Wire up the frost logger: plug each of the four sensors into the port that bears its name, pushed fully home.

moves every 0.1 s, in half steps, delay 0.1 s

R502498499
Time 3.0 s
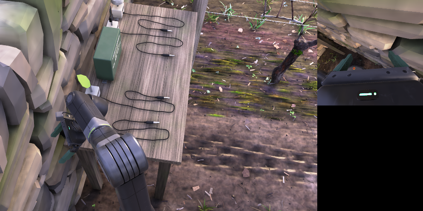C559 R422773361437568462457511590110e490676316

B500498502
B500492507
B501483514
B502473522
B502465529
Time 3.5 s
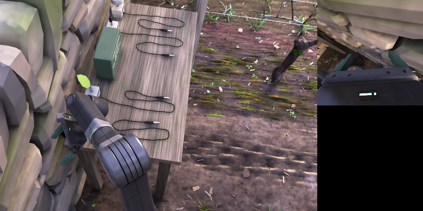C559 R424773359439568460455511588110e492676315

B502458535
B503452540
B504445545
B505440550
B506436553
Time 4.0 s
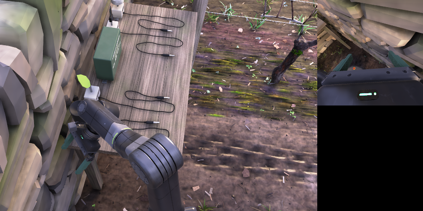C559 R438773349445568451442511581110e511676316

B506433556
B506431558
B506430559
B507430559
B507430558
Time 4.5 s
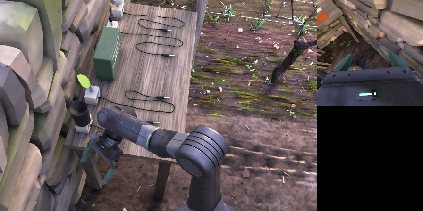C559 R460773339457568441426511567110e537676322

B506433556
B505436553
B505441550
B504446546
B503452541
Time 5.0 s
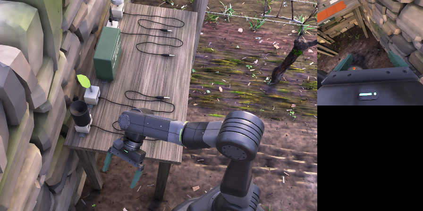C559 R482773334469568433415511551110e562676333

B503458535
B502465528
B501474521
B501483515
B501491508
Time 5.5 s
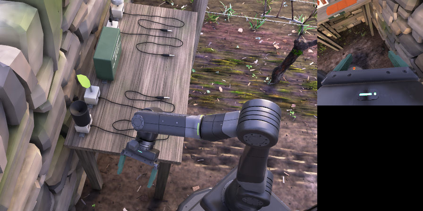C559 R495773334477568430409511541110e576676342

B501495504
B502492507
R502500499 B505484514
B509475522
B512467529
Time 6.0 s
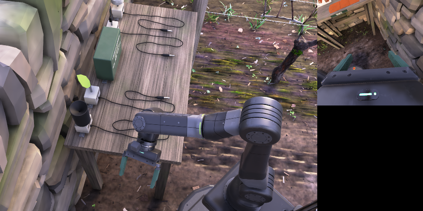C559 R497773333480568430408511537110e578676345

B514460536
B517454542
B519448547
B521444552
B523440555
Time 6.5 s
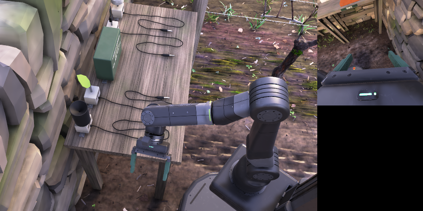C559 R508773339491568427403511523110e586676361

B524437558
B525435560
B526434561
B526434560
B525435559
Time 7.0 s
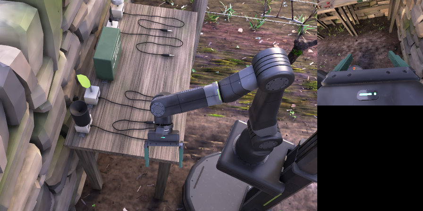C559 R521773347505568427401511503110e593676387

B524438558
B522441555
B521445551
B519450546
B516455540
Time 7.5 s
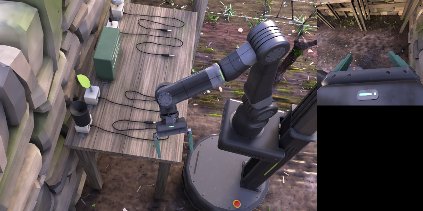C559 R532773359520568429402511483110e594676413

B513462534
B511469528
B508477522
B505485514
B502493506
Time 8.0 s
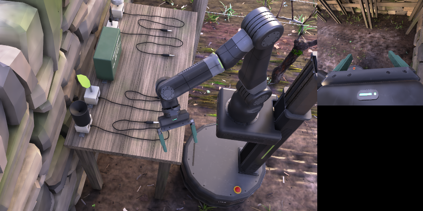C559 R537773367529568432405511470110e592676427

hold
hold
hold
hold
R497500506501500502500
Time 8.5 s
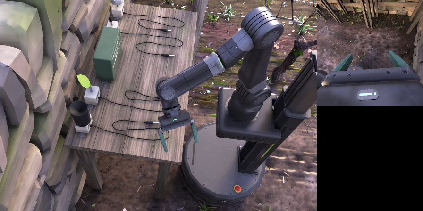C559 R538773367530568433405511470110e592676429

R492504514502498504500
R483510523501496506500
R477514533503494510500
R467520548505492513500
R460524560507490517493
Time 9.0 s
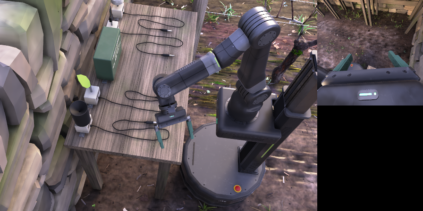C559 R533776373528571435406506467110e590677429

R452528574508486519500
R448530588509484520484
R445534605511480521500
R447532616514478522475
R452530624513478520500
